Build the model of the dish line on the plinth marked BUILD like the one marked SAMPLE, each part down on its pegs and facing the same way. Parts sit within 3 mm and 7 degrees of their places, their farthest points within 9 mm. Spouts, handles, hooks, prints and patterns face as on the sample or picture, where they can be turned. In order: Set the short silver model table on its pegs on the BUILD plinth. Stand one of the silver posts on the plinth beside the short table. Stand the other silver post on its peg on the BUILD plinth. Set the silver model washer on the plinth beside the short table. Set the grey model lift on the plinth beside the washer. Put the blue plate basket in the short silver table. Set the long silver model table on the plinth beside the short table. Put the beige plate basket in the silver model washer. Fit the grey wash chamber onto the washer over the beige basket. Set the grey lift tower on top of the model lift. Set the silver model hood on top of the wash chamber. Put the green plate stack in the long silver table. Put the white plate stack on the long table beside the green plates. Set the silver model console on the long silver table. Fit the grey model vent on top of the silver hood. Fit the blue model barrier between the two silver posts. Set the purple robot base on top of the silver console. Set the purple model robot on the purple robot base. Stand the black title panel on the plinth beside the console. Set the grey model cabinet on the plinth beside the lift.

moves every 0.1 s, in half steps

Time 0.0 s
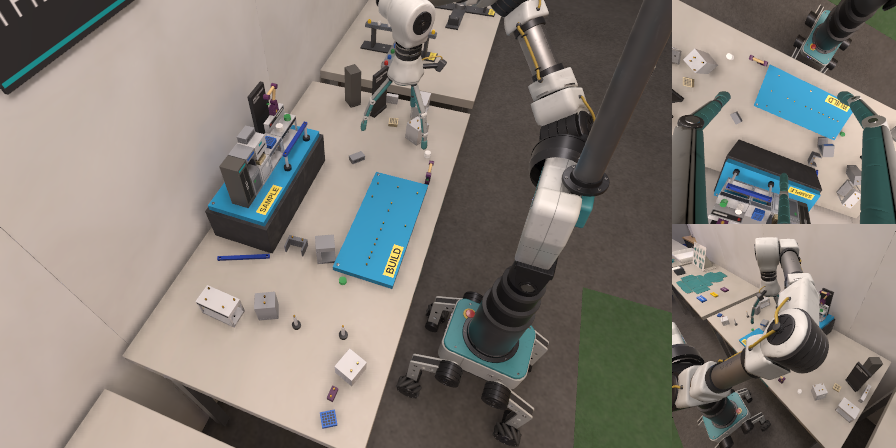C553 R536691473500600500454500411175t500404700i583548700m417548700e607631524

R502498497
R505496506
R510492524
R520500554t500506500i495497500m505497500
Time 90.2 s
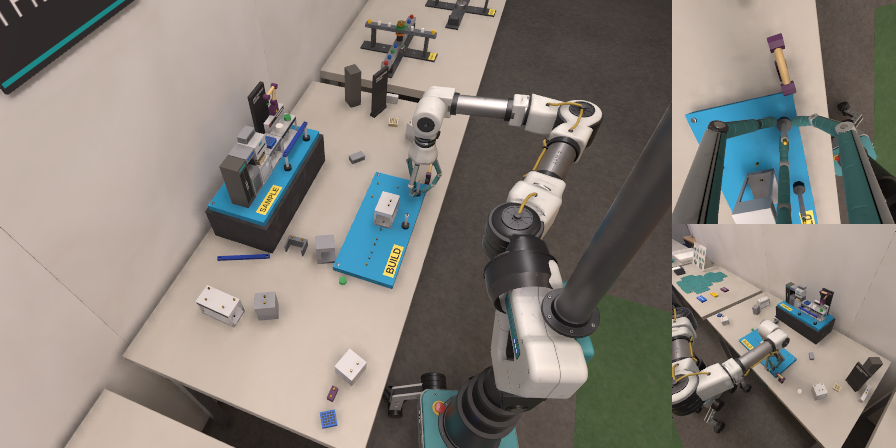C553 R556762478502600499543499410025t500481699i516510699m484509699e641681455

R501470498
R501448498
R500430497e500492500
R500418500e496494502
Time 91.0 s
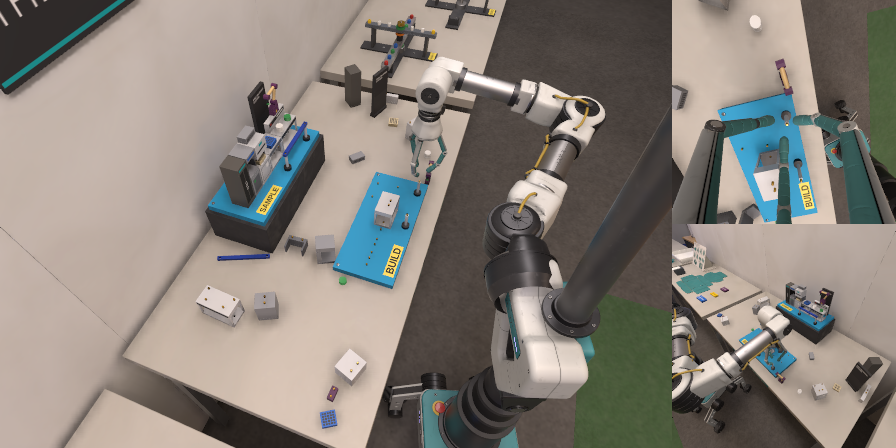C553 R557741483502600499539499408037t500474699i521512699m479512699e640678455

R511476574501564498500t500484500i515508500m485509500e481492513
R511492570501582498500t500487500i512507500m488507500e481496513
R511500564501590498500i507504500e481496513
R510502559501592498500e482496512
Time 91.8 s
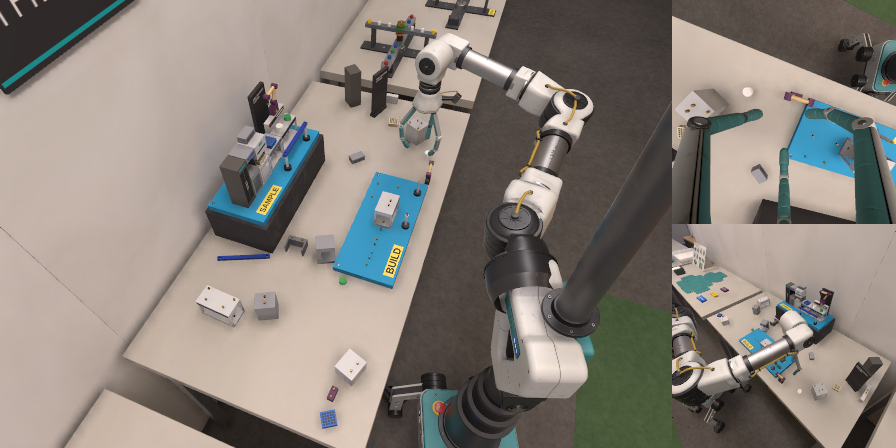C553 R560739507502600497441499419074t500456699i538522699m462522699e634676459

R509502556503592500500
R509502556503592500500e474502516
R510500554503592500500e474504516
R510502554503592500500e470506518
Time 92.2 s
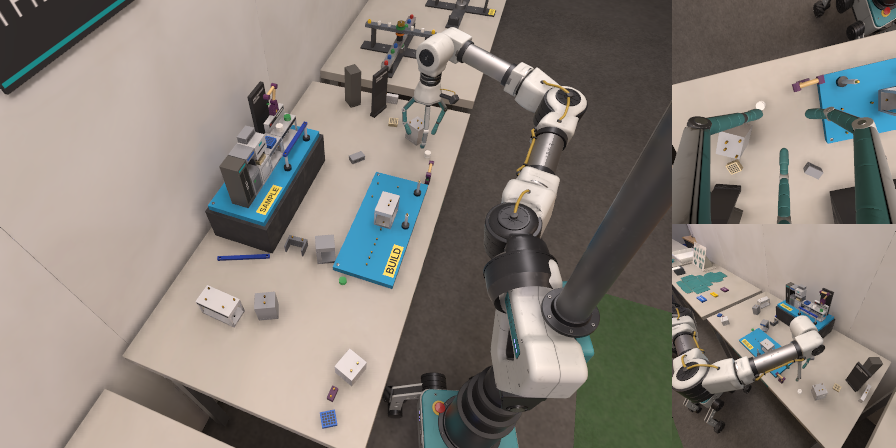C553 R562739516501600498409500458074t500456699i538522699m462522699e631675461

R509502553501592498500e468502517
R508502555501592498500e466502517
R509502556503592500500e464504519
R509504556503592500500e463506518
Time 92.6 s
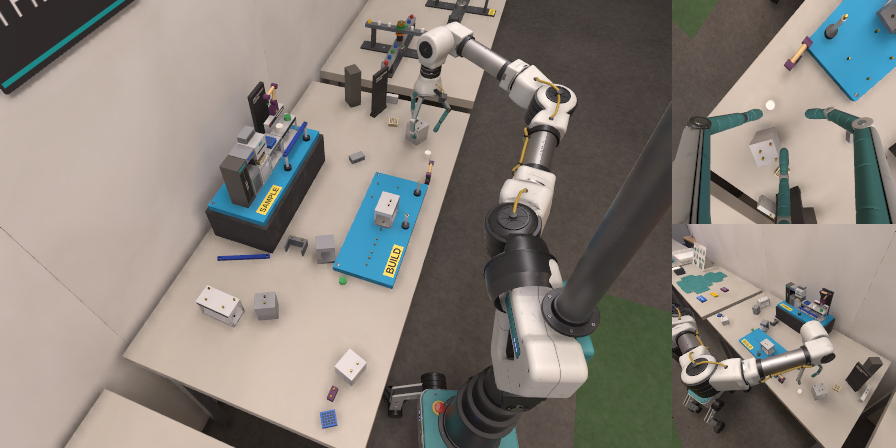C553 R563740528500600498402501521074t500456699i538522699m462522699e626675464

R509506556503592500500e460506518
R510508561503586500500e453508521
R513512568504576498500
R513516568503558500500
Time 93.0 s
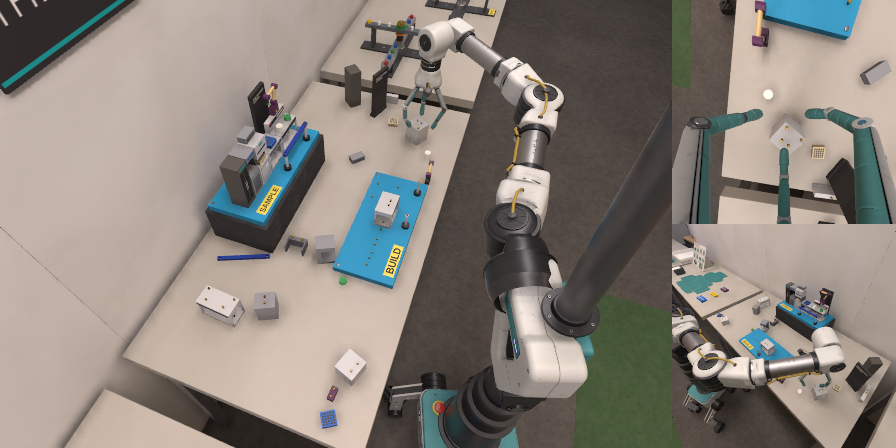C553 R565742539500600499427501568074t500456699i538522699m462522699e619676467

R509522556503534500500
R506520536
R504512518503504500500
hold
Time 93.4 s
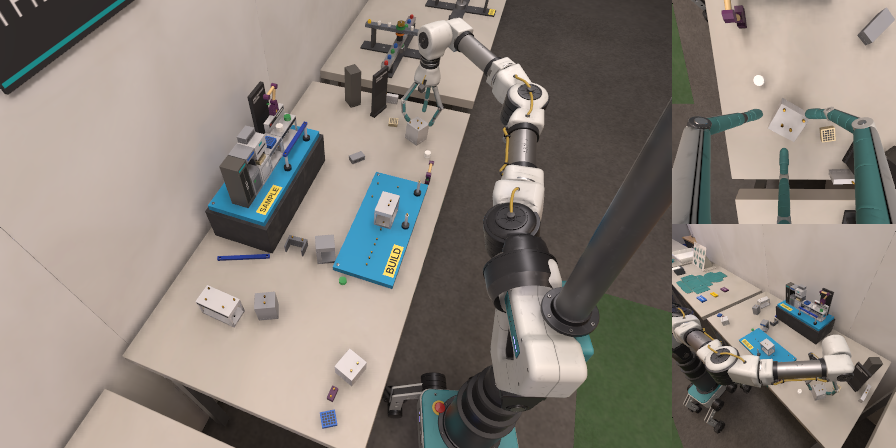C553 R566746547500600499438500578074t500456699i538522699m462522699e612678469

hold
hold
hold
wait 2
R503496495
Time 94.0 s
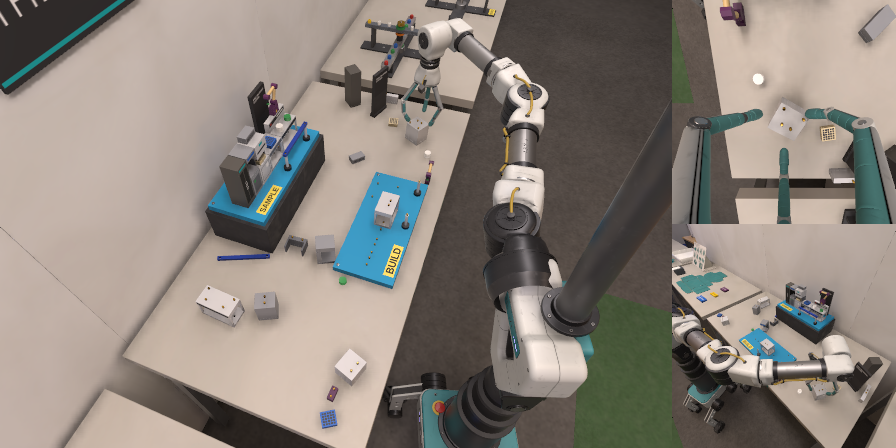C553 R566746548500600500438500579074t500456699i538522699m462522699e612678469

hold
hold
R501498496
hold
hold
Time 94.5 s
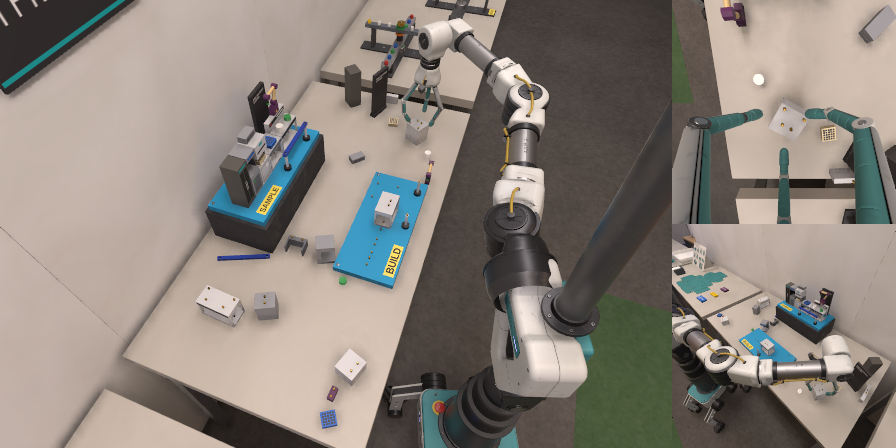C553 R566746548500600500438500579074t500456699i538522699m462522699e613677469

R502510497
R501522498
R501538498
R502544497
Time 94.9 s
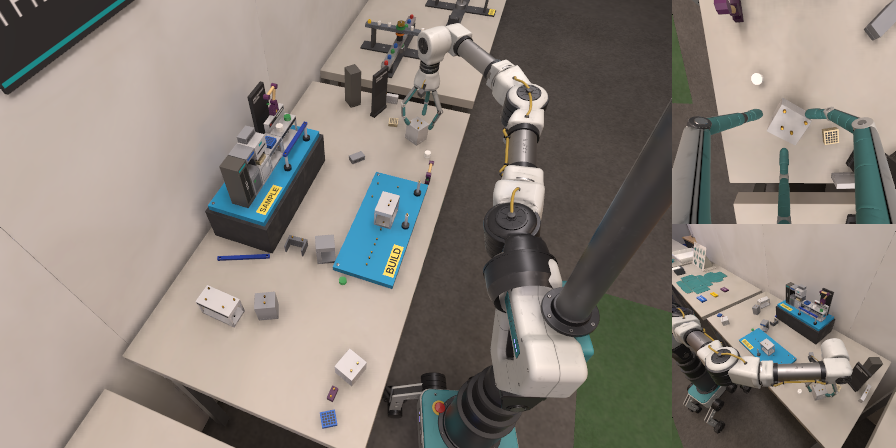C553 R566751548500600500438500579074t500456699i538522699m462522699e613678469

R501540496
R502528497
R501514496
hold
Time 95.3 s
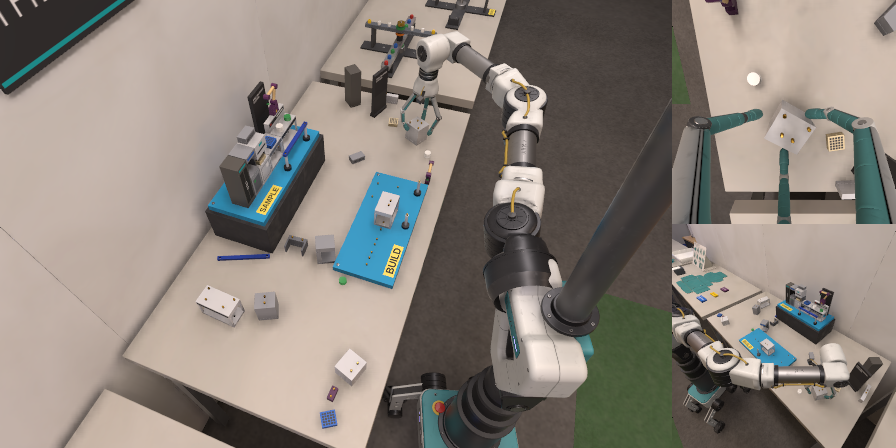C553 R566757548500600500438500579074t500456699i538522699m462522699e613679469

hold
Rt500503500i498499500m502499500
Rt500508500i493496500m507496500
Rt500512500i490494500m510494500
Rt500512500i490494500m510494500
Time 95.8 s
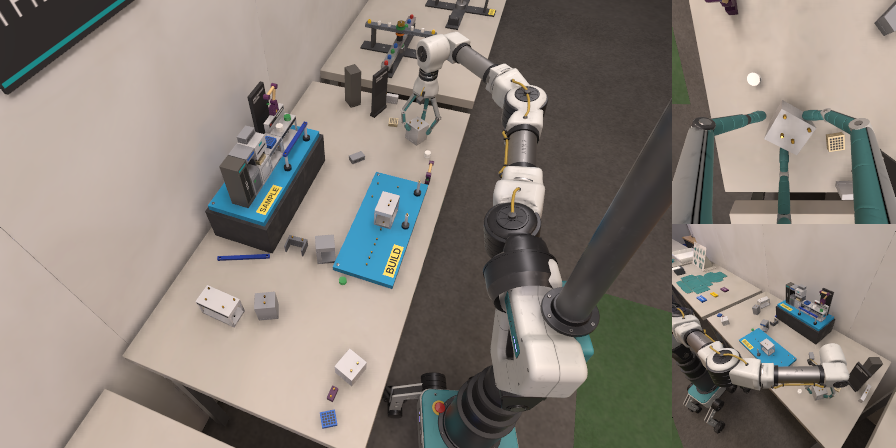C553 R566757548500600500438500579061t500465699i532518699m468518699e613679469

Rt500512500i501501500m499500500
Rt500500499i497500500m503500500
Rt500502499i489496498m510496498
Rt500508497i480489495m520490495
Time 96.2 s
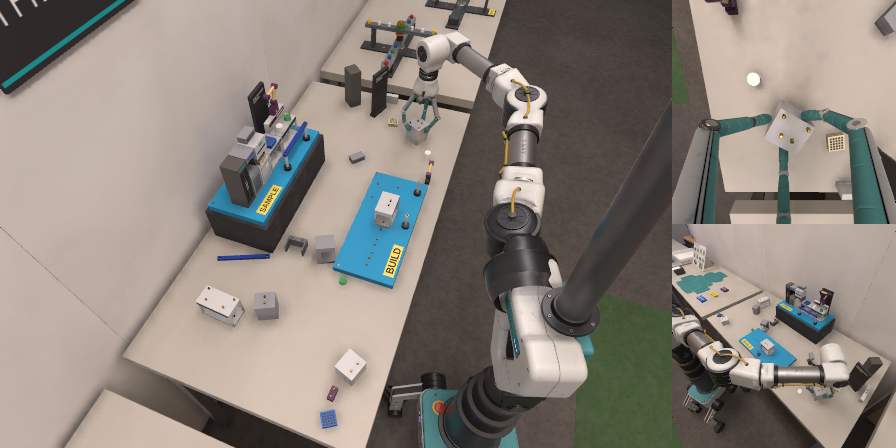C553 R566757548500600500438500579054t500472699i532517700m468517700e613679469

Rt500515496i475486493m525487493
Ri475488493
Ri475490493
hold
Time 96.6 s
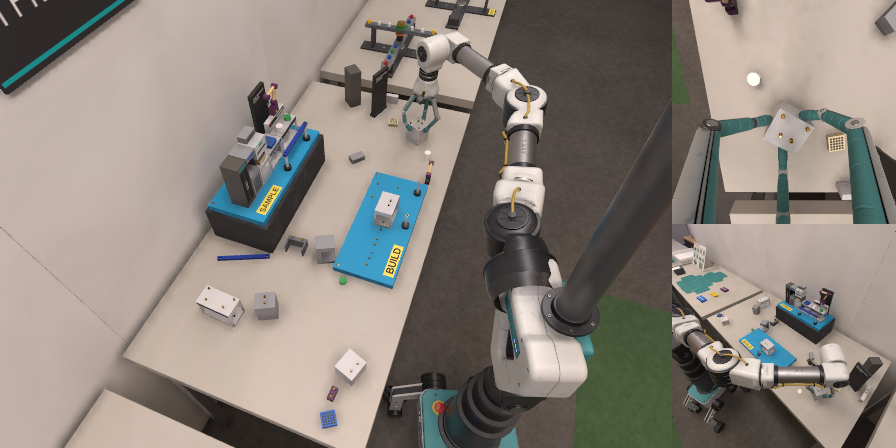C553 R567757548500600500438500579050t500474698i531515699m469515699e613679469

hold
R499476494
R498456489
R493438475500498500500e500496500
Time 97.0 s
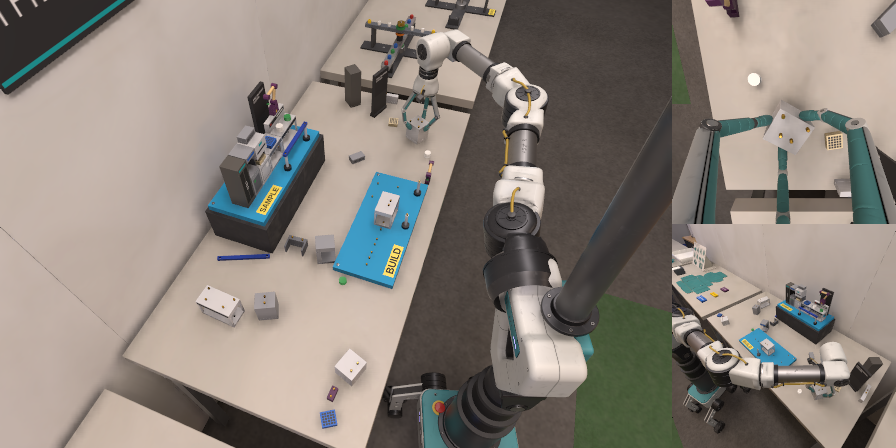C553 R566754548500600500438500579050t500475698i530515699m469515699e613679469

R488430459498492499500
R481432444500478500500
R476438434500462500500m525490493
R473450424500440500500
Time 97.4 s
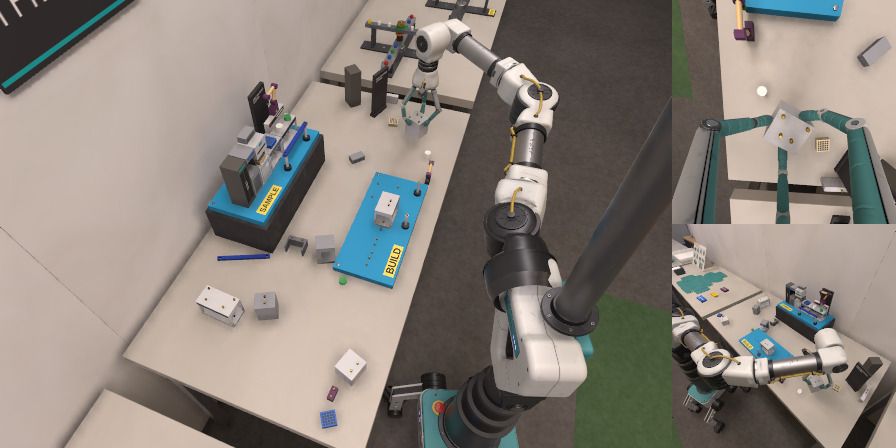C553 R564744541500600500432500573050t500475698i530515699m469515699e618676467

R472458423498422499500e519496491
R472468429498410499500e515504493
R475474435497406500500
R479480440497406500500
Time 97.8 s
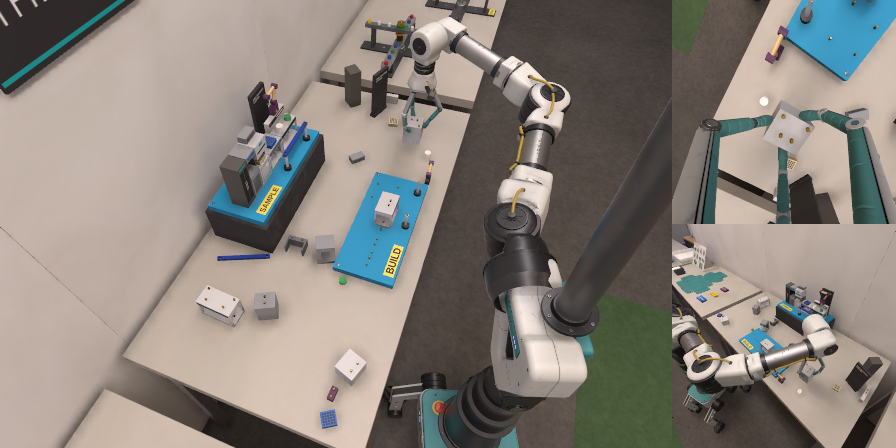C553 R558737528501600501406501533050t500475698i530515699m469515699e623675465

R480484442499406502500t500511497i475491493m526491493
R479484443500408500500e507504497
R479484443500408500500e507508497
R478486442500406500500e503508500
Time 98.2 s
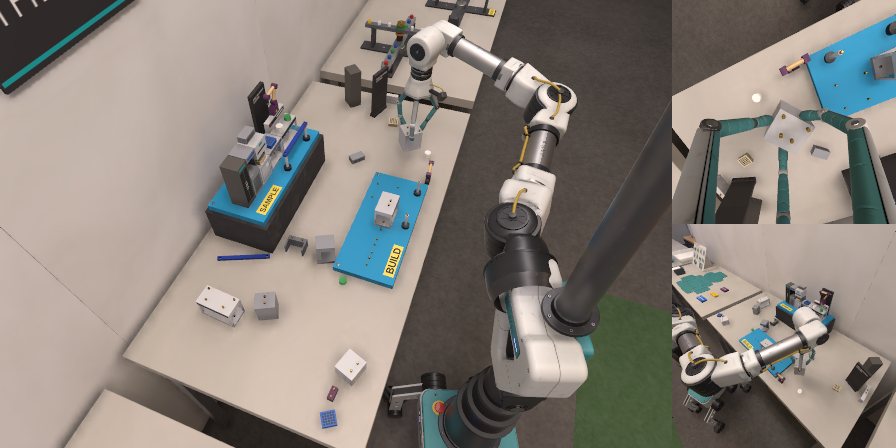C553 R554735517501600501405501469050t500475697i531516699m470516699e626675464

R479488443497406500500e504502498
R480488442497406500500e503504500
R480488442498408499500e499506502
R478488442500408500500e499506502
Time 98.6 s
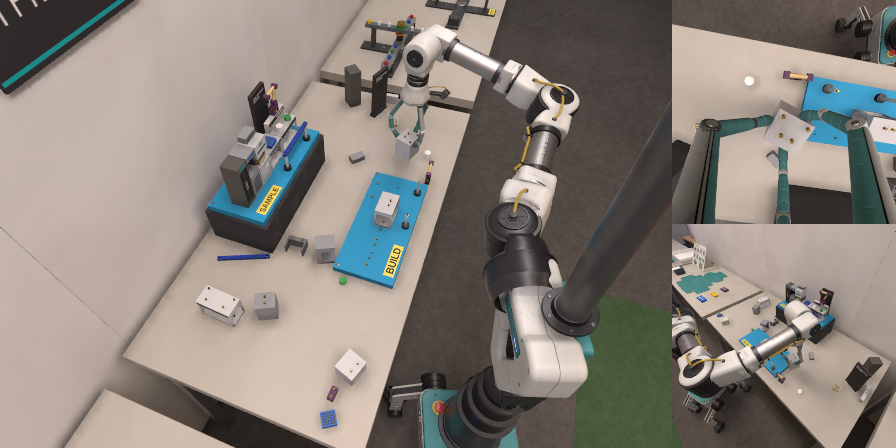C553 R550733507501600500438500422050t500475697i531516699m470516699e627675463

R479488443500406500500i474491493e500504500
R479488443499406502500e499508502
R480488442499406502500
R480488442499406502500e498486499
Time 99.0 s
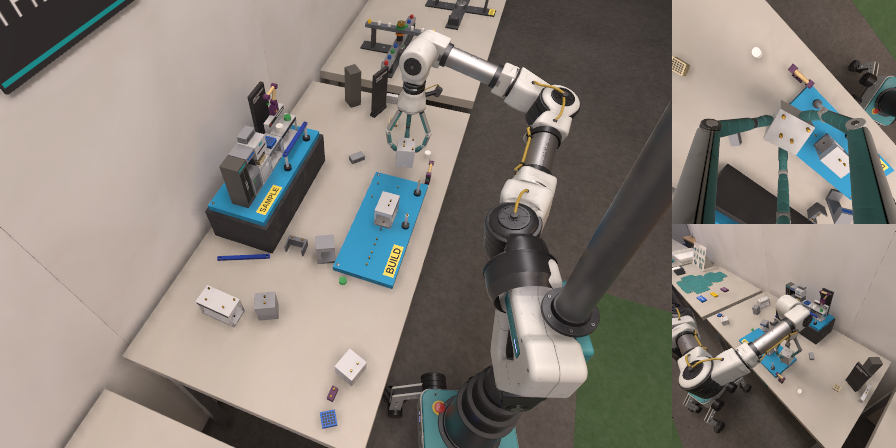C553 R546732497500600500492500400050t500475697i530516699m469516699e628676463

R480488442500406500500e496480499
R479486443500408500500e494488501
R478488442500408500500i473492493e488504506
R479488443500408500500
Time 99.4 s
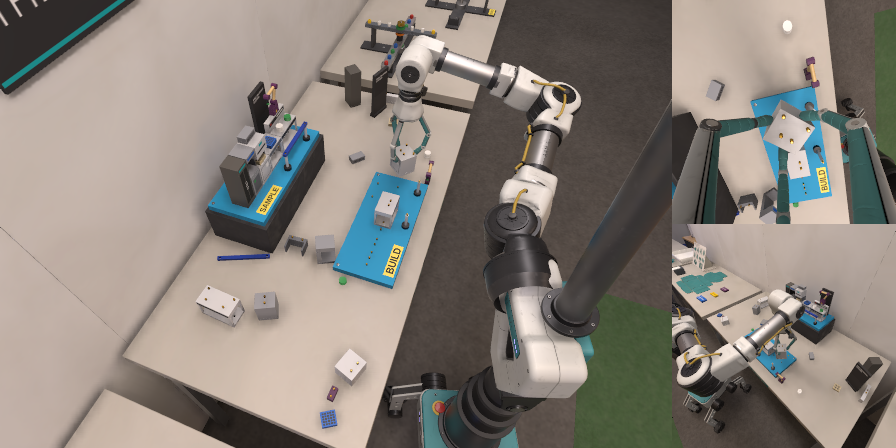C553 R542730487500600501548501412050t500475697i530516699m469516699e627674463

R479488443500406500500
R480488442500406500500e490488503
R479488443498406499500e487488505
R479488443498406499500
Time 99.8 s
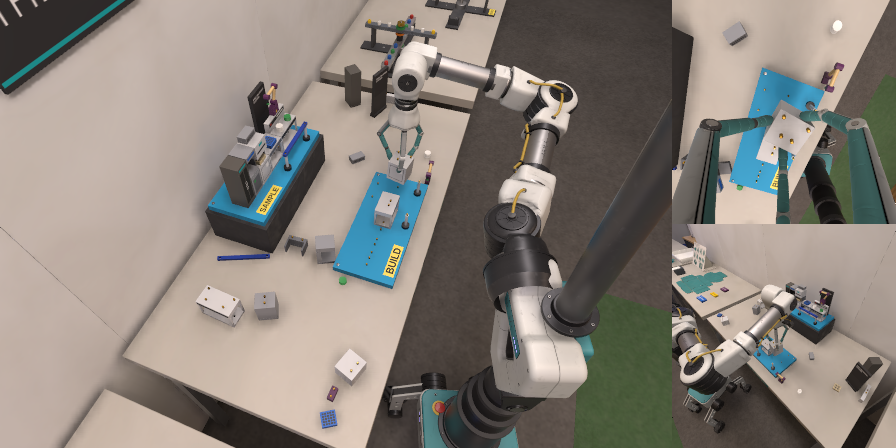C553 R538729478500600501585501447050t500475697i530516699m469516699e625673464

R479488443497406500500t500510498i474492493m526492493
R480488442499406502500
R480488442499408502500
R479488440500408500500
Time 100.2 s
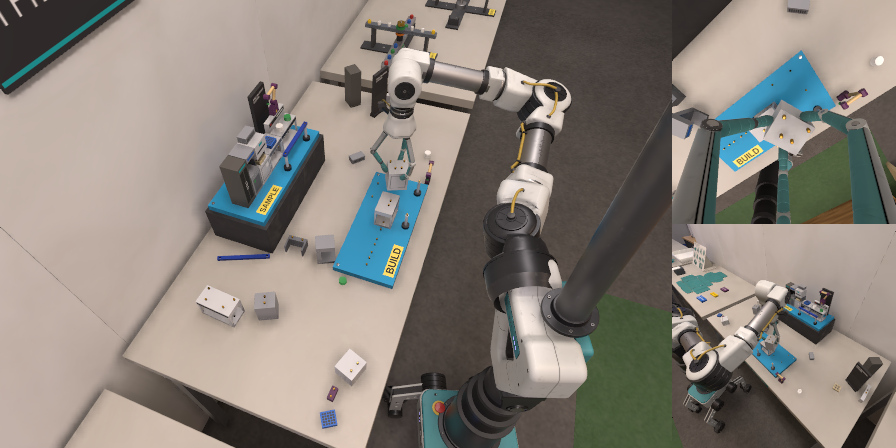C553 R534727467500600500600500510050t500476698i530517699m469516699e621673465

R478488442500408500500e473498510
R479488440500406500500e473498510
R478486435500406500500
R472484423500406500500
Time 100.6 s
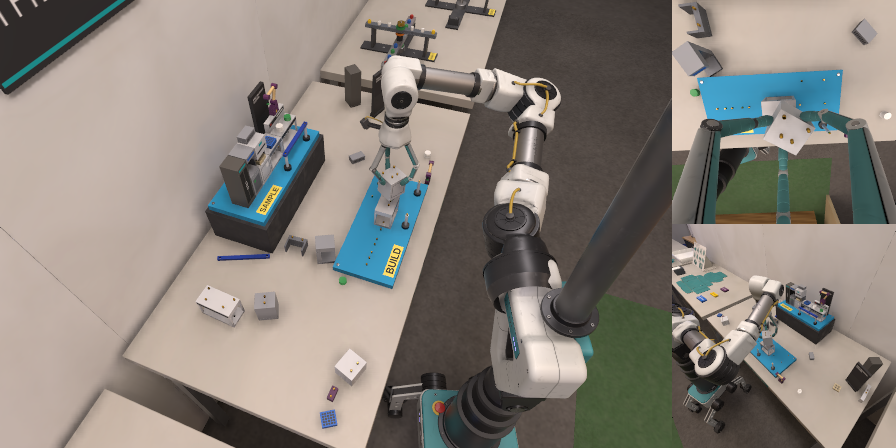C553 R530726457500600500578500563050t500476698i530517699m469516699e616674468

R467486412500412500500
R463500404498432499500t500509498m527492493
R466520407498454499500
R474546430
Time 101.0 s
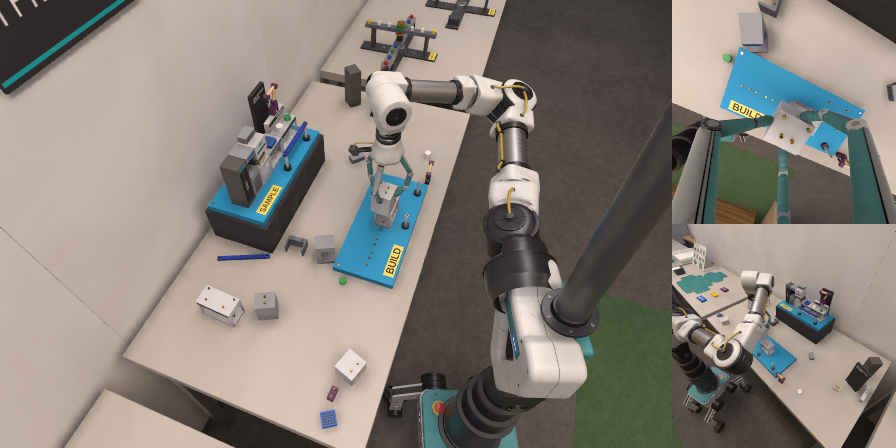C553 R523726441500600500542500591050t500476698i530517699m469516699e602677472

R486566458499490502500
R497576480499498502500
R501578491
R501570496
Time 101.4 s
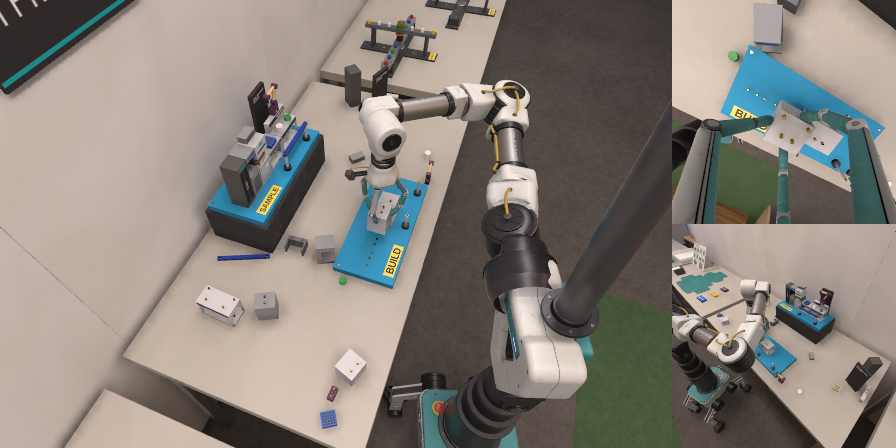C553 R521739436500600500538500592050t500476698i530517699m469516699e601677472

R502558497
R502532497
R502512497
Rt500508498m528493493
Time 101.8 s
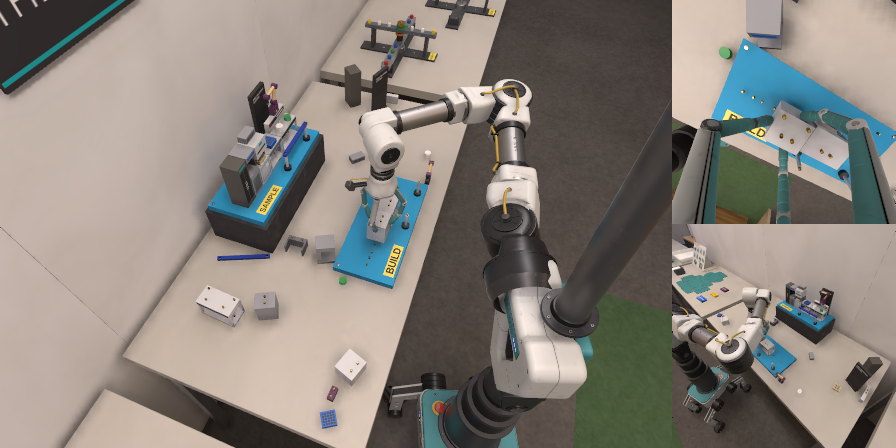C553 R521747436500600500538500592050t500476698i530517699m469516699e602677472

R501496498
Re503508500
Rm527492493
Ri473492493
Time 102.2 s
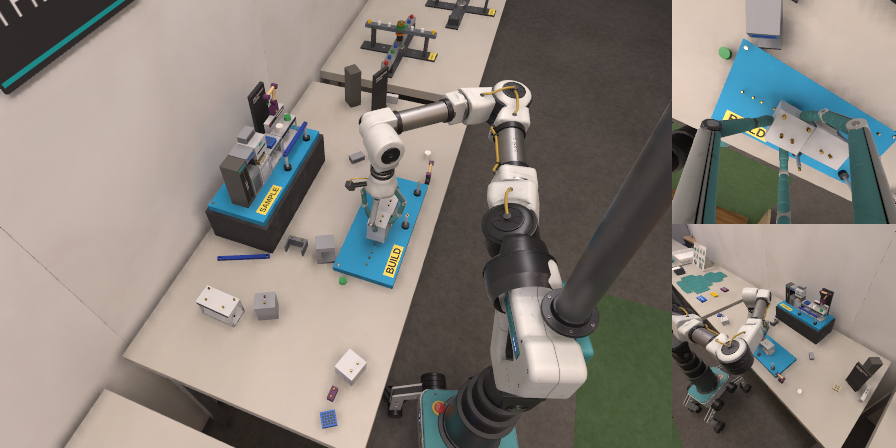C553 R521747436500600499538501592050t500476698i531517699m470517699e602678472

hold
R502496497503500500500
R504500501
R505502503504500498500
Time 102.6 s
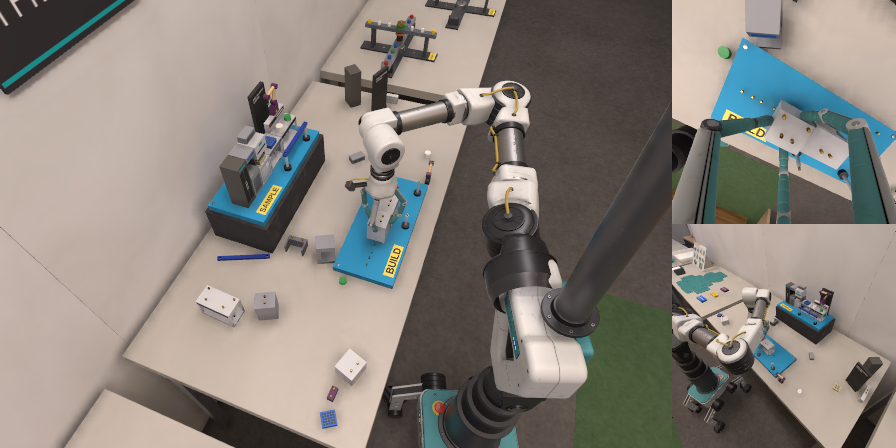C553 R521747436500600500538500592050t500476698i530517699m470517699e602678472

R506504505504500498500
R505506503
R504508501
R503510500
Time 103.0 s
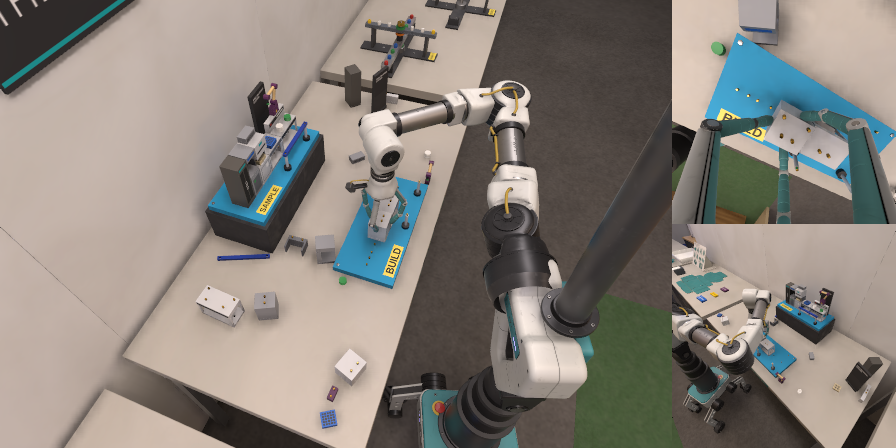C553 R522749437501600502538498592050t500476698i530517699m470517699e602678472

R502510497
R502510497
R502510497t500507499
R501512498
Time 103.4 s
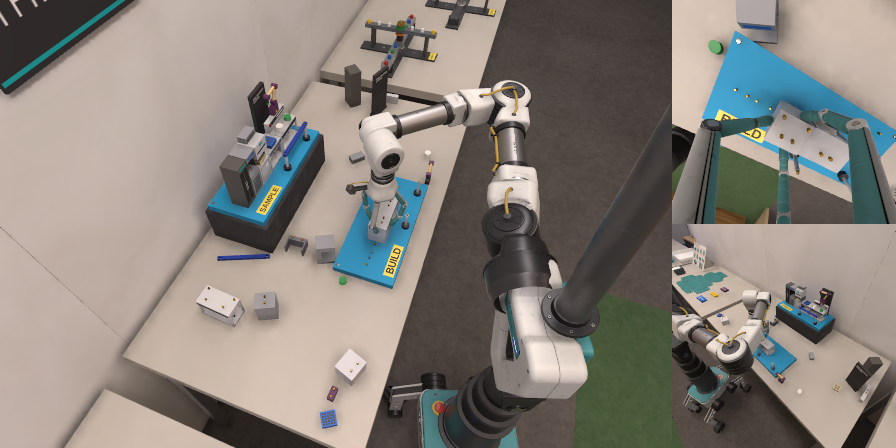C553 R522751437501600502538498592050t500476698i531517699m470517699e602678472

R501510498
R501508498t500507498i473493493
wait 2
R501502498t500504499i482495496m518495496
R501498498t500501500i496499499m504499499
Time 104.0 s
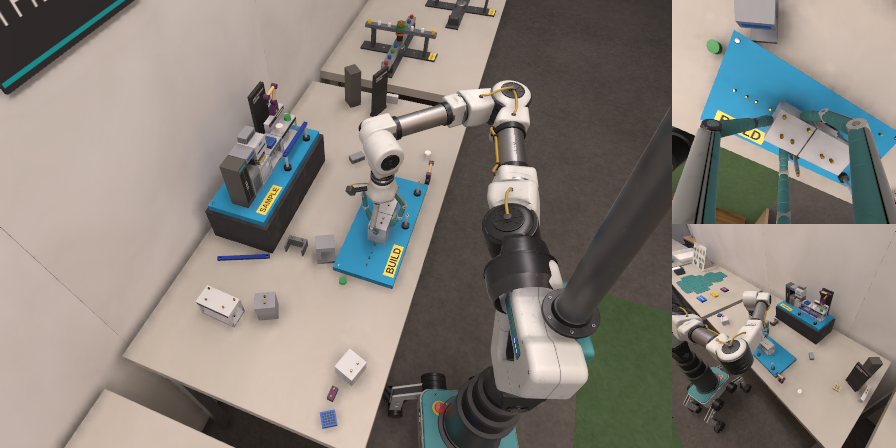C553 R522752437501600502538498592050t500476698i531517699m470517699e602678472

Rt500499500i501500500m499500500
R502496497t500499500i501501500m499501500
R504478498t500498500i501501500m499501500
R501456496t500498500i502501500m499501500
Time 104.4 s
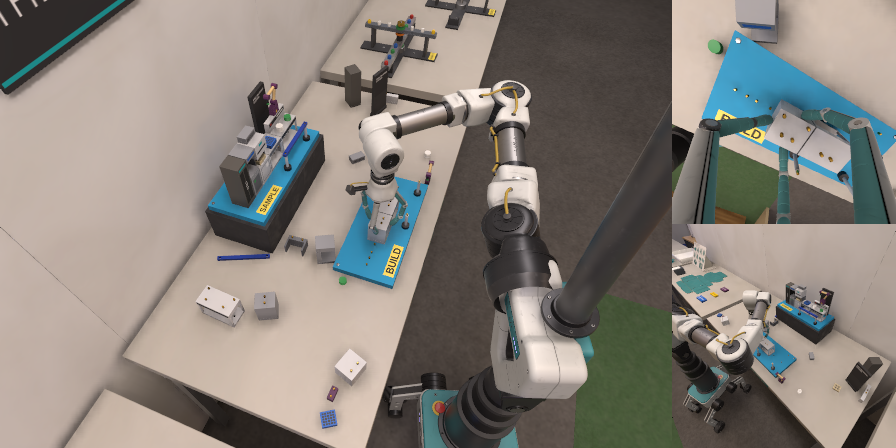C553 R522750437501600502538498592055t500473698i533518699m467518699e602678472

R485424487500502500500t500490501i505504500m495503500
R465406473500506500500t500485501i508506500m492505500
R433424452500526500500t500487501i505504500m495504500
R411456436500550500500i501501500m499501500
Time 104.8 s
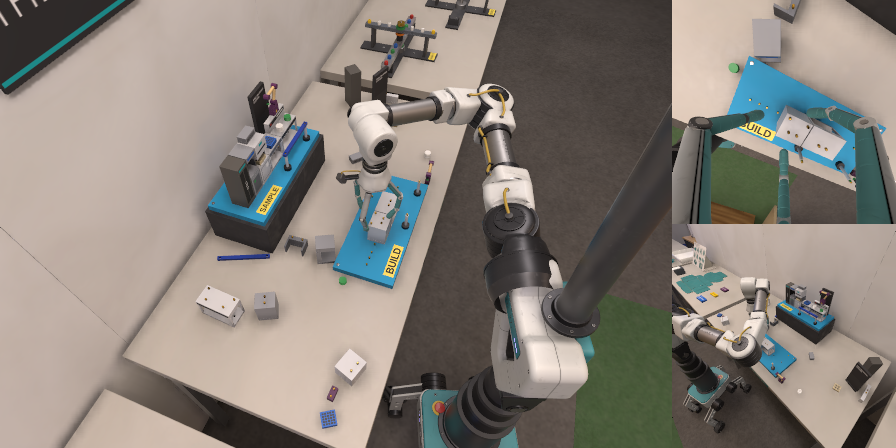C553 R514737432501600502547498588076t500458699i540523699m461523699e592681474

R406486432503572500500i498499500
R415498437503584500500t500499500
R428502443502590501500
R432504447502592501500
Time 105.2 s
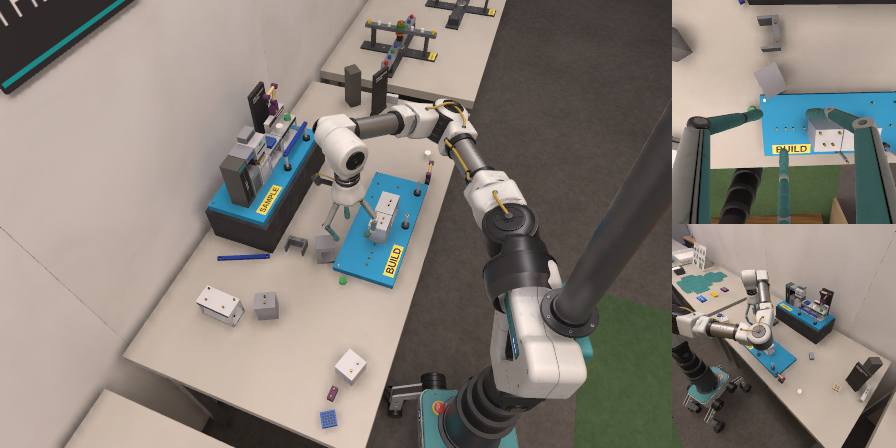C553 R499736421502600502584497554075t500457699i538522699m462522699e566690473

R430504450502592501500
R430504450502592501500e415516474
R429504449500592503500e425500474
R431504448500592503500e431490473
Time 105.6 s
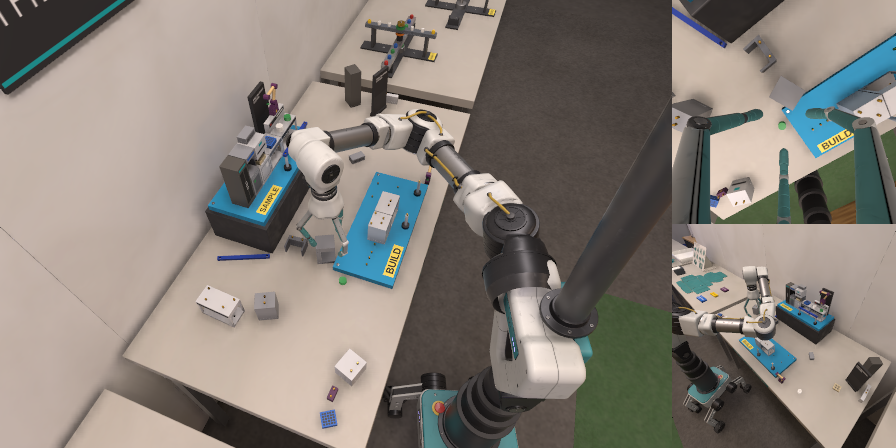C553 R486738412503600501600497500075t500457699i538522699m462522699e549693468

R431502448500592503500e434482472
R431504448502592501500e433486469
R431504448502590501500e436488466
R431504448500590503500e440484464
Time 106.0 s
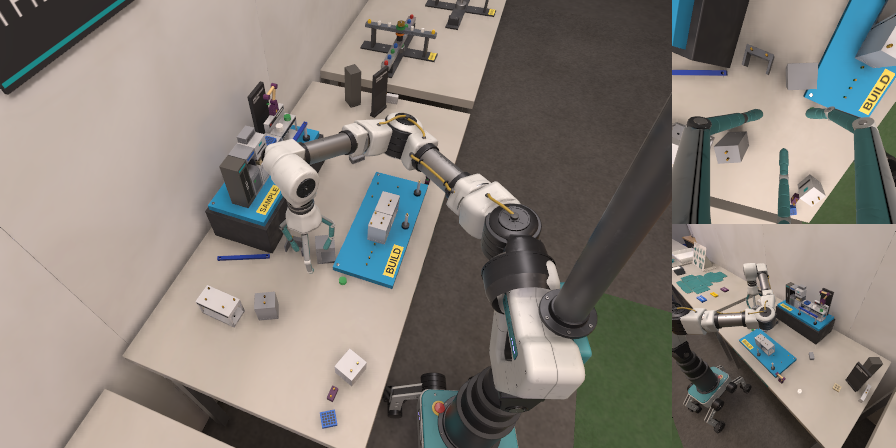C553 R473739403503600500584498446075t500457699i538522699m462522699e536690461

R433504449502592504500e442486464
R431506448502592504500
R429508449500592503500
R424508445500588503500
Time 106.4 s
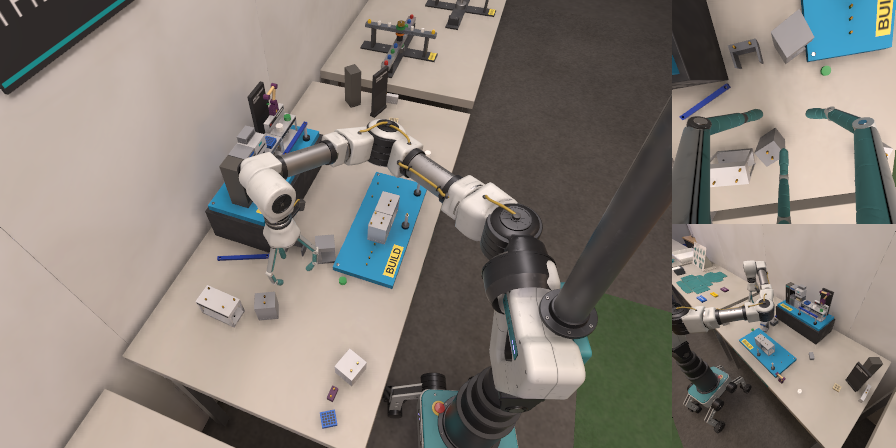C553 R460740395501600500542499409075t500457699i538522699m462522699e524689454

R418514439500578503500
R415520437500562503500
R430526447500540503500
R452524463
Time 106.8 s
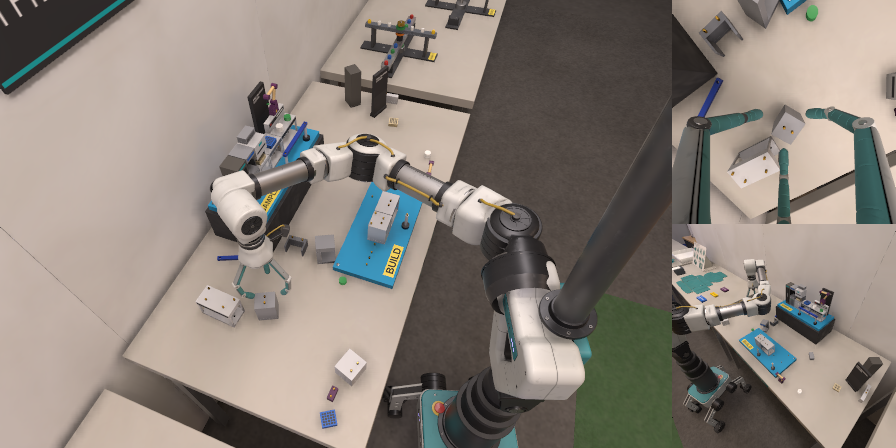C553 R445745385501600500508500400075t500457699i538522699m462522699e512690442

R477516481
hold
hold
hold
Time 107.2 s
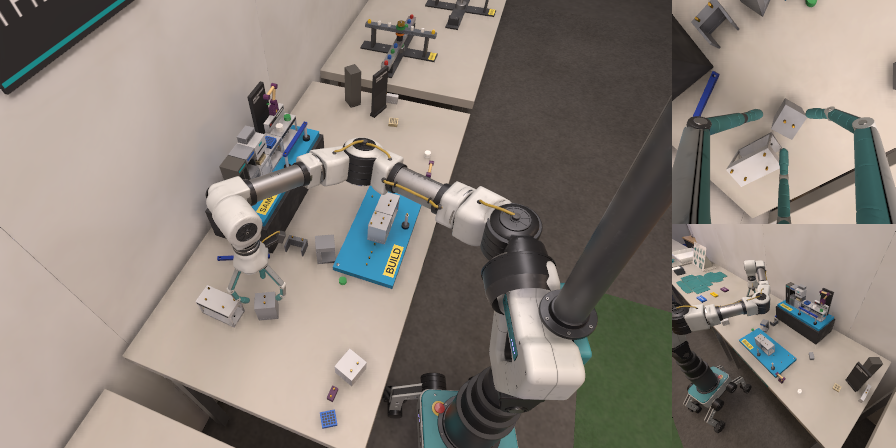C553 R443746383500600500507500400075t500457699i538522699m462522699e510691440

hold
hold
R503498500
hold
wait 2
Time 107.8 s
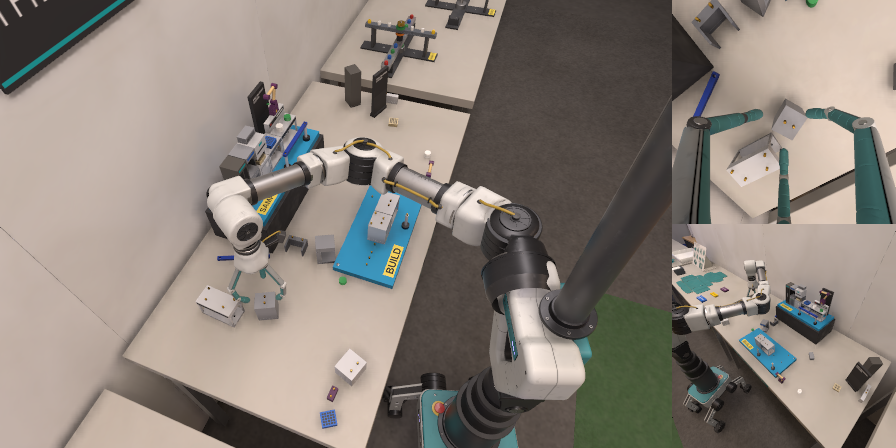C553 R443746383500600500507500400075t500457699i538522699m462522699e510691440

R501510498
R501524498503502500500
R501538498
R502544497
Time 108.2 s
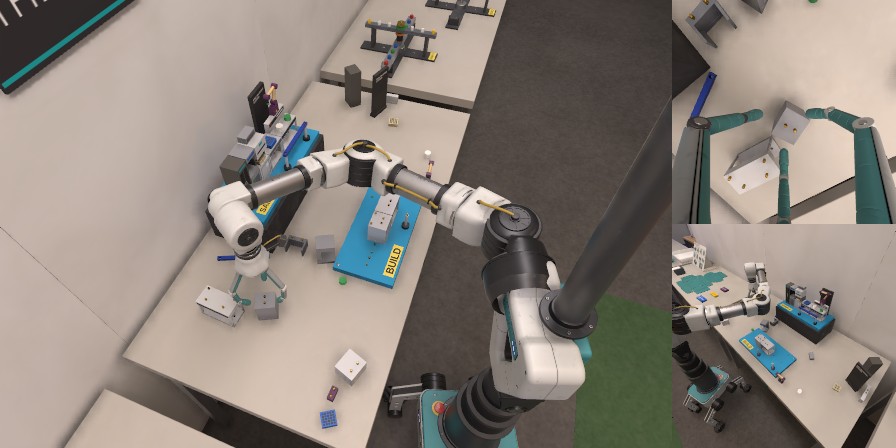C553 R443751384500600501506501400075t500457699i538522699m462522699e510692440

R502540497
R502528497
R501514498
R501504498
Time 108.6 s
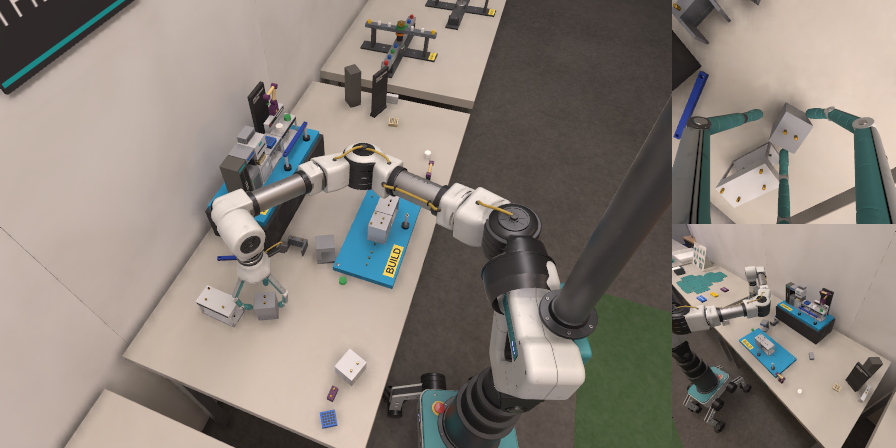C553 R443756383500600501506501400075t500457699i538522699m462522699e510695440

hold
Rt500502500i498499500m502499500
Rt500508500i493496500m507496500
Rt500512500i490494500m510494500
Rt500511500i490494500m510494500
